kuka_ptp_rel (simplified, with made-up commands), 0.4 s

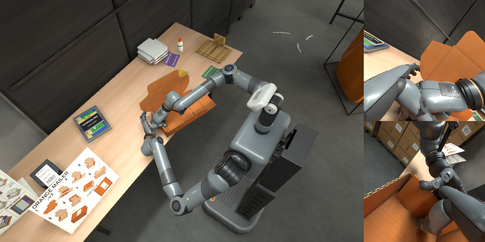R joints 69 36 -77 93 69 -41 -3, 599 77 924, 16 0 -99, 27 96 4, 23, tips 17 28 123, 25 66 124, 6 69 124, -14 66 121. L joints 20 47 -28 104 93 -25 36, 615 78 990, -1 -96 -27, -100 2 -2, 96, tips 17 33 109, 31 -127 109, 6 -128 110, -20 -127 107. Torso joints 686. Base. Camera 11 598 2237, 32 -40 -86, -82 -57 -4

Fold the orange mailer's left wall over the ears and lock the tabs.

R: PTP_REL {A1 0.22, A2 0.36, A3 0.44, A4 0.47, A5 0.42, A6 -0.31, A7 0.00}
R: GRIP(0.0)
R: SET_thumb({thumb_x 0.4, thumb_y 4.8, thumb_z -0.8})
R: SET_index({index_x -0.8, index_y -5.3, index_z -0.6})
R: SET_middle({middle_x 0.0, middle_y -3.9, middle_z -0.6})
R: SET_ring({ring_x 0.2, ring_y -1.9, ring_z 0.0})
L: PTP_REL {A1 -0.01, A2 -0.01, A3 0.02, A4 -0.02, A5 0.04, A6 -0.02, A7 -0.05}
